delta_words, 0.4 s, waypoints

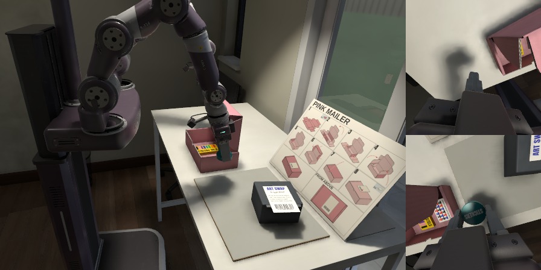R 93 492 822, 21 98 3, 16 0 -99, 53. L 24 435 1194, 0 100 1, -37 0 -93, 0. Base. Camera 1433, 2 46 89, 100 -4 0

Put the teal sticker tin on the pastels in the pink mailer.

R left 50 down 3 away 86 ccw 5 close 12 L away 1 tipaway 0 B500500500
